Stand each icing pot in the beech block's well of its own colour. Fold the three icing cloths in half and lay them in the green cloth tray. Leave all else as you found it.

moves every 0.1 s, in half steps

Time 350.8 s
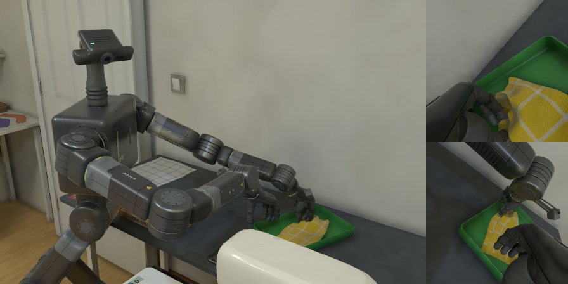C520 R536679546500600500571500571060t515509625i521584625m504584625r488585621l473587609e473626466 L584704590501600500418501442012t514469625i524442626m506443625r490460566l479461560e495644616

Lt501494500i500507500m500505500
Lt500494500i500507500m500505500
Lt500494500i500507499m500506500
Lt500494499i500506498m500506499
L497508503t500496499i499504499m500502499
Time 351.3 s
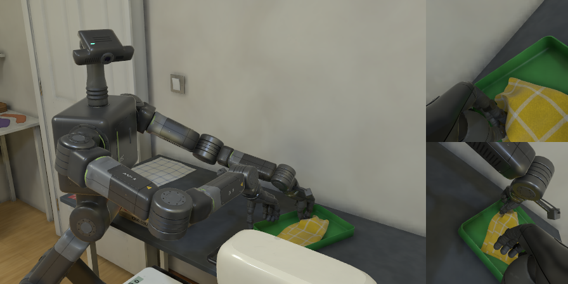C520 R536679546500600500571500571060t515509625i521584625m504584625r488585621l473587609e473626466 L584704591501600501418501442000t515463625i525450626m507449626r490460566l479461560e495644616

Lt501483494i497509496m499508495r500499499l500500499
Lt503471487i494515493m498514492r500500497l500500497
Lt505462481i493519491m498518489
L495506504r500500497l501500497
Li491516493r500500497l501499497
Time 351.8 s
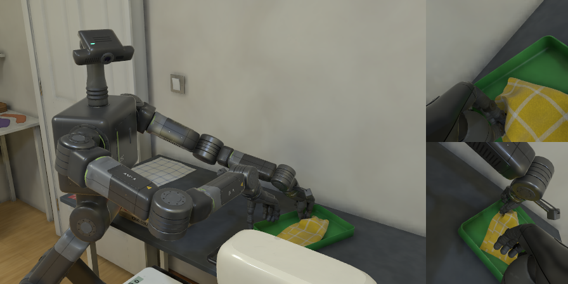C520 R536679546500600500571500571060t515509625i521584625m504584625r488585621l473587609e473626466 L584704590501600501418501442000t514460624i525453625m506449625r490460562l479461556e495644616

Li493516492r500500497
L498508505r500500497l500500498
Li493515492r500499497l500500498
Lm498518490l500500498
Lr500499498l500499498
hold
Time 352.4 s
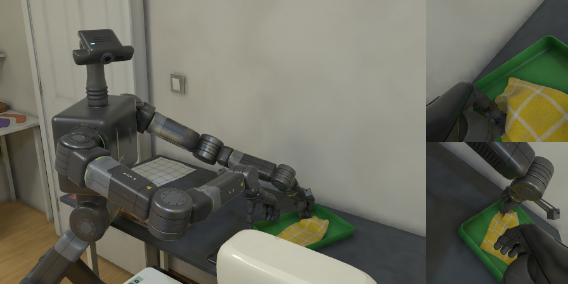C520 R536679546500600500571500571060t515509625i521584625m504584625r488585621l473587609e473626466 L584704591501600501418501442000t514459624i525454624m507449625r490459558l479460552e495644616

Lr499499499l500499499
L496506501l500499499
Lr499499499
Lr500499499
Lr500498499
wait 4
L495504504
L495500504
L495494504
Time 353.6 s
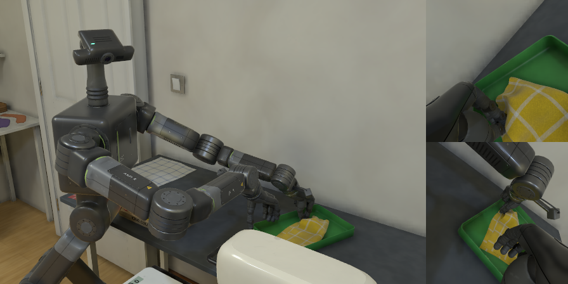C520 R536679546500600500571500571060t515509625i521584625m504584625r488585621l473587609e473626466 L584704591501600501418501442000t514459624i525454624m507449625r490457556l478458551e495644616

L496486506
L496476506
L495468504
L494468506
L496470506
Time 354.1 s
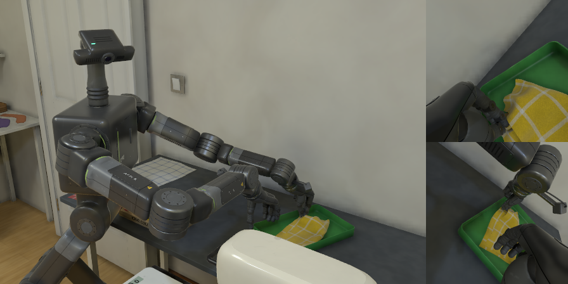C520 R536679546500600500571500571060t515509625i521584625m504584625r488585621l473587609e473626466 L583699592501600501418501442000t514459624i525454624m507449625r490457556l478458551e495644620

L497476503
L497480503
L497486503
L497490503
L498494501
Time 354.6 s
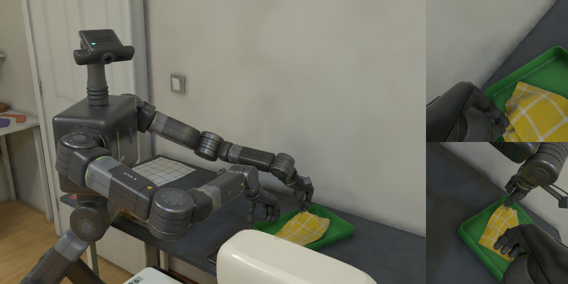C520 R537679546500600500571501571060t515509625i521584625m504584625r488585621l473587609e473626466 L583694593501600501418501442000t514459624i525454624m507449625r490457556l478458551e495643622

hold
hold
hold
L496490499
L494480500499500498500
L494470500501502497500
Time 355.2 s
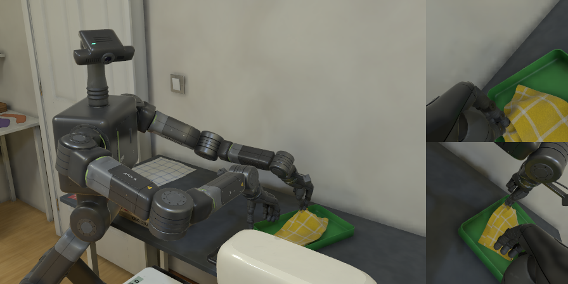C520 R537679546500600500571501571060t515509625i521584625m504584625r488585621l473587609e473626466 L582691593501600501418502442000t514459624i525454624m507449625r490457556l478458551e495643623

L492460501502504495500
L489448500502506495500
L487440498502506495500
L487434498504506494500
L487430498504508494500e507480521
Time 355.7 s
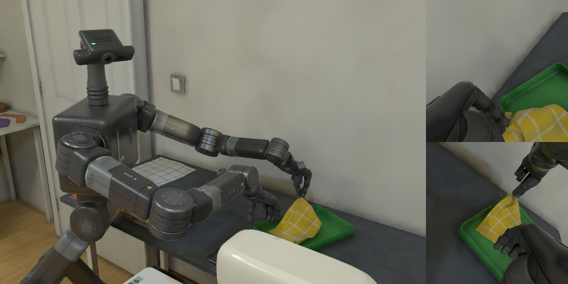C520 R536679546500600500571501571060t515509625i521584625m504584625r488585621l473587609e473626466 L580677592507600503416507447000t514458624i525454624m507449626r490457556l478458551e496642629

L487430498504508494500e507478521
L487432498504508492500e509480518
L487432498504508492500
L485432501504510492500
L486430503504512492500
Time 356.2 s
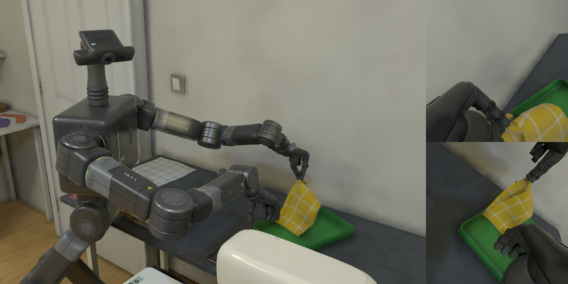C520 R536679546500600500571501571060t515509625i521584625m504584625r488585621l473587609e473626466 L577660592513599506413515454000t514458624i524454624m507449626r490457556l478458551e497637635

L487432505504514492500
L487432505503518490500
L486432507505518490500
L484432510504520488500e499476534
L486434509502520489500i493514493
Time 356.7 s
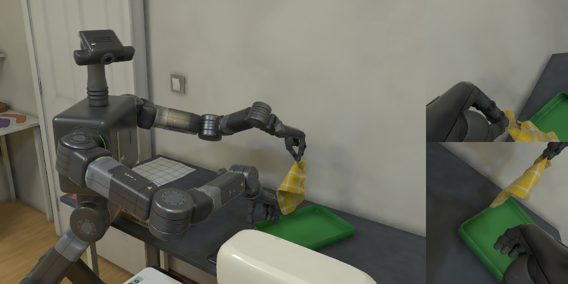C520 R537679546500600500571501571060t515509625i521584625m504584625r488585621l473587609e473626466 L574641594525597507408526471000t513458624i524455624m507449626r490457556l478458551e497631642

L486436514503518490500
L484438516503518490500
L482442521502516493500t506466482
L480450526502512493500
L477458531502508495500
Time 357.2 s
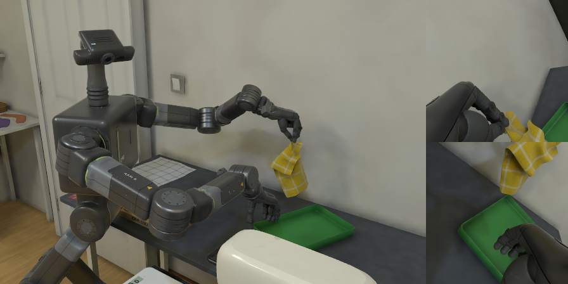C520 R536679546500600500571501571060t515509625i521584625m504584625r488585621l473587609e473626466 L570626599533594505407533484000t513458624i524455624m507449626r490457556l478458551e495627651

L476464534501506497500
L480472533499504498500
L484480527
L488488519
L491492512
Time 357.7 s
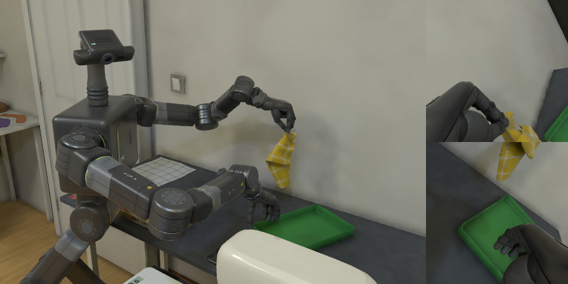C520 R536679546500600500571501571060t515509625i521584625m504584625r488585621l473587609e473626466 L566621606534594504407534486000t513458624i524455624m507449626r490457556l478458551e492625659

hold
hold
L496498499
hold
hold
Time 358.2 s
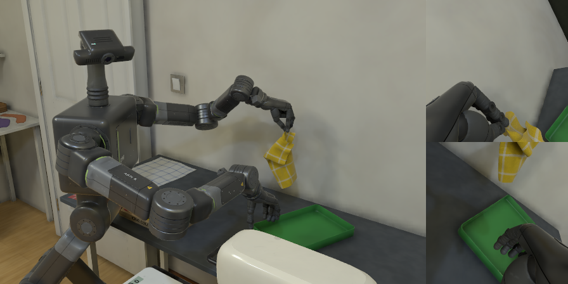C520 R537679546500600500571501571060t515509625i521584625m504584625r488585621l473587609e473626466 L566621607534594504407534486000t513458624i524455624m507449626r490457556l478458551e492625659

hold
hold
hold
hold
hold
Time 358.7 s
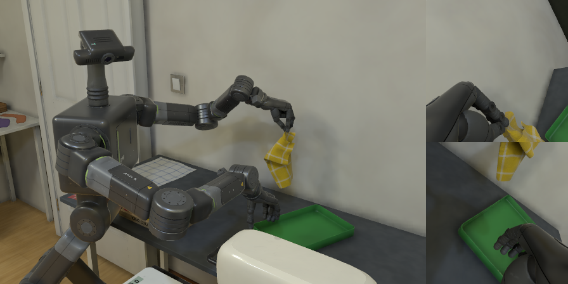C520 R537679546500600500571501571060t515509625i521584625m504584625r488585621l473587609e473626466 L566621607534594504407534486000t513458624i524455624m507449626r490457556l478458551e492625659

hold
hold
hold
hold
hold
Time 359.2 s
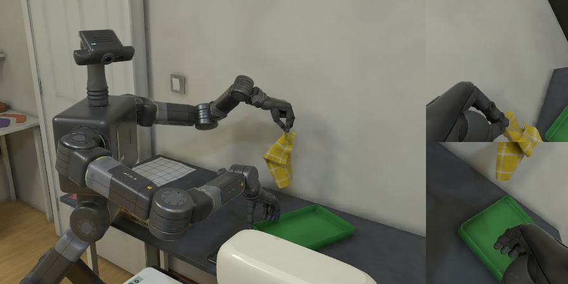C520 R537679546500600500571501571060t515509625i521584625m504584625r488585621l473587609e473626466 L566621607534594504407534486000t513458624i524455624m507449626r490457556l478458551e492625659

hold
hold
hold
hold
hold
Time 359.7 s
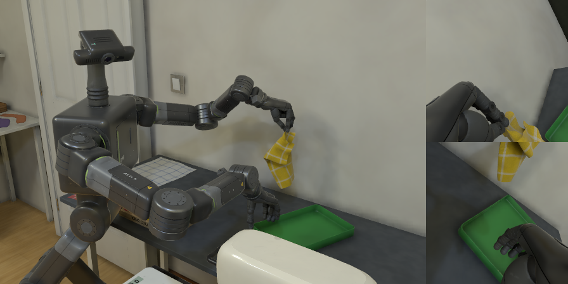C520 R536679546500600500571501571060t515509625i521584625m504584625r488585621l473587609e473626466 L566621607534594504407534486000t513458624i524455624m507449626r490457556l478458551e492625659

hold
hold
hold
hold
hold
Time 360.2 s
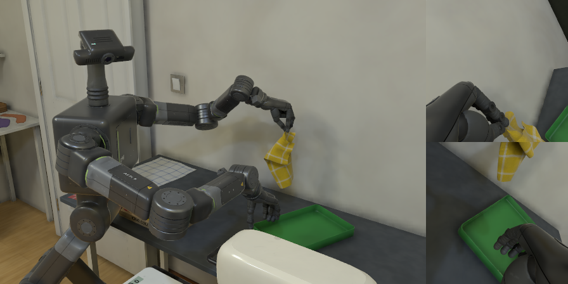C520 R537679546500600500571501571060t515509625i521584625m504584625r488585621l473587609e473626466 L566621607534594504407534486000t513458624i524455624m507449626r490457556l478458551e492625659

hold
hold
hold
hold
hold
hold
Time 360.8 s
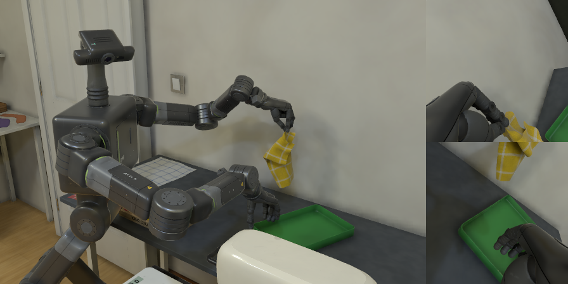C520 R536679546500600500571501571060t515509625i521584625m504584625r488585621l473587609e473626466 L566621607534594504407534486000t513458624i524455624m507449626r490457556l478458551e492625659

hold
hold
hold
hold
hold
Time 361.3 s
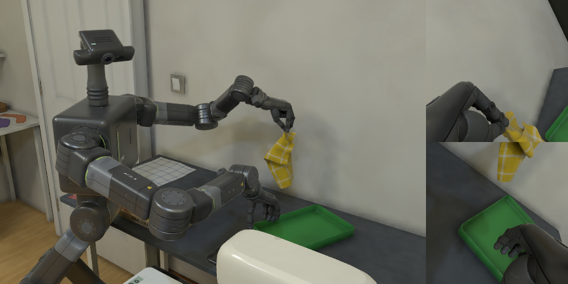C520 R536679546500600500571501571060t515509625i521584625m504584625r488585621l473587609e473626466 L566621607534594504407534486000t513458624i524455624m507449626r490457556l478458551e492625659

hold
hold
hold
hold
hold
hold
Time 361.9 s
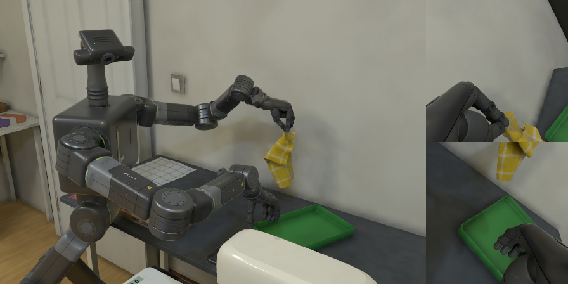C520 R536679546500600500571501571060t515509625i521584625m504584625r488585621l473587609e473626466 L566621607534594504407534486000t513458624i524455624m507449626r490457556l478458551e492625659

hold
hold
hold
hold
hold
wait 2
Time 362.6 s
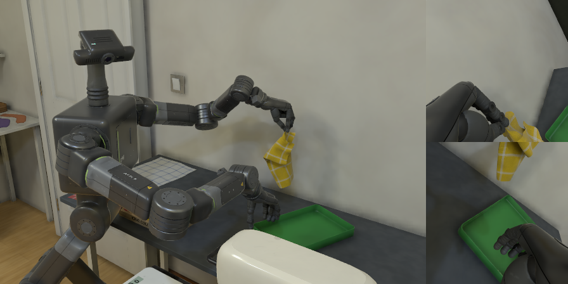C520 R536679546500600500571501571060t515509625i521584625m504584625r488585621l473587609e473626466 L566621607534594504407534486000t513458624i524455624m507449626r490457556l478458551e492625659

R498496501501502502500 L494496500502504499500e496496508
R498492505504504505500r500499500l500499500 L491496503502508499500e493496515
R499486509507506508500t500501500 L486498507500512500500e488498521
R498482511508508512500i500499500m500499500r500498500l500499500 L480498509498516501500
R501478515510510516500t500504500i500498500 L474496511500522500500
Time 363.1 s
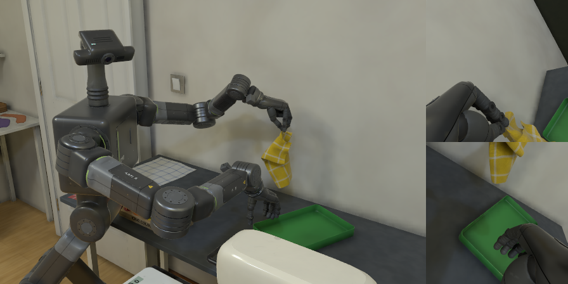C520 R536676548492600505574503567059t515510625i521584625m504584625r488584621l473586609e474625467 L563620608534594501406534496000t513458624i524455624m507449626r490457556l478458551e489625664

R500476517513512519500t500501500m500498500l500499500 L471498514500526500500
R500474519515514520500t500504500i500498500 L470498517500528500500
R500472519514514521500t500508499i500495500m500497500r500499500l500499500 L469498515500530500500m497519489
R500472517514514521500t500501500i500499500m500499500 L467498516500530500500
R498474518515514520500r500498500l500499500 L467496516500530500500
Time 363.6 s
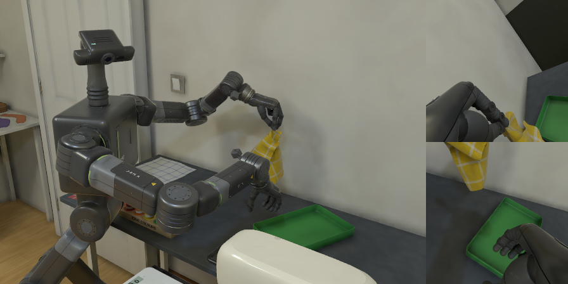C520 R536669554475595520581509558050t515515624i521580625m504581625r488583621l473584610e477625471 L555621613533594492408534521000t513457624i524455624m507449626r490457556l478458551e480626675

R498474518515514520500 L467496516498530501500
R500474517514514521500t500499500i500499500m500499500l500499500 L469498513498530501500
R500474517514516521500i500499500 L469498513500530500500
R498474520515516520500t500501500m500498500r500499500l500499500 L469498515500530500500
R498474520515514520500t500504500i500498500m500499500 L467496516500530500500
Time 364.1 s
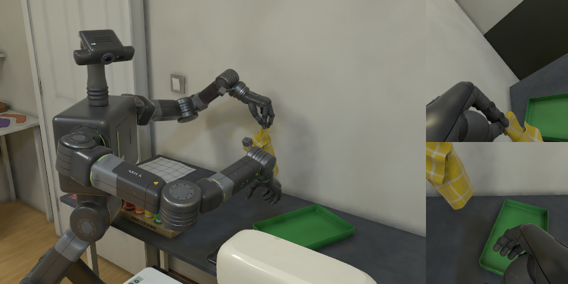C520 R536663560463586535585517549052t515513625i521580625m504580625r488581621l473583610e478625474 L548621616530594484417534543000t513457624i524455624m507449627r490457556l478458551e470625685

R497474522515514520500t499500500i500499500r500498500l500499500 L467496516500530500500
R493470530515514520500t500501500m500499500 L469498513500530500500
R489468536514514521500m500499500l500499500e510492516 L469498513500530500500
R485466543514514521500 L469498515500530500500
R484464550515514520500i500499500 L469498515500530500500
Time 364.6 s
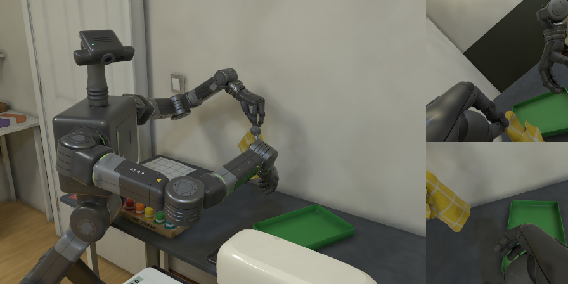C520 R533654571452570553587529540049t515515625i521579625m504579625r488580621l473582610e481624478 L539621621524594476434534566000t512457624i524456624m507449627r490457556l478458551e461624691

R481464555515514520500 L469496513500530500500
R481464553515516520500r500499500l500499500 L469498513501530502500
R481464553515516520500m500499500 L469498513500530500500m497520488
R481464553516514522500m499500500 L469496513500530500500e489494506
R479464556514514521500t500501500m500499500 L469496515500530500500
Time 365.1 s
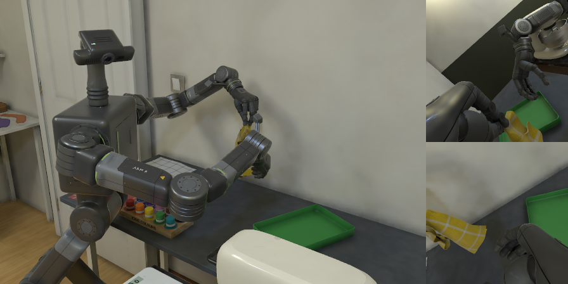C520 R529644587448552568585541533048t515515625i521578625m504579625r488579621l473581610e483625484 L531620625516594470454534582000t512457624i524456624m507448627r490457556l478458551e457623693

R481464555514514521500r500499500l500499500 L469496515500532500500
R479464556515514520500t500505500i500497500 L469500513500530500500
R481464553515514520500t500501500i500499500e508494523 L469500513501530502500
R480466552515514520500m500499500 L470498511501528502500
R482468546513514519500 L474496509500526500500
